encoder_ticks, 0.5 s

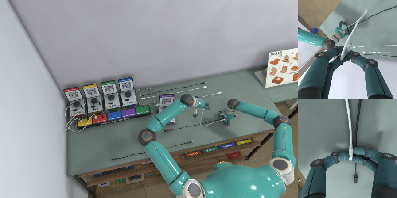R joints 84 60 -73 84 -96 78 -138, 551 -262 0, 0 -1 -100, 100 1 0, 6, tips 0 -4 127, 12 20 129, -12 18 129. L joints 110 55 -69 95 -70 55 121, 539 -38 297, 18 -67 -72, 59 66 -46, 0, tips 0 6 145, 12 -10 146, -12 3 142. Torso joints 440. Base. Camera -117 456 1388, 58 -12 -80, -22 -98 -1
3002,2730,1218,3000,959,2934,475,6,0,-4,127,12,20,129,-12,18,129,3304,2678,1267,3130,1246,2672,3428,0,0,6,145,12,-10,146,-12,3,142,440,0,0,2048

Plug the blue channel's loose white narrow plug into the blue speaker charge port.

3001,2732,1218,3001,963,2936,474,3,0,-4,127,12,17,129,-12,16,129,3304,2678,1267,3130,1246,2672,3428,0,0,-16,132,12,21,127,-12,16,134,440,0,0,2048
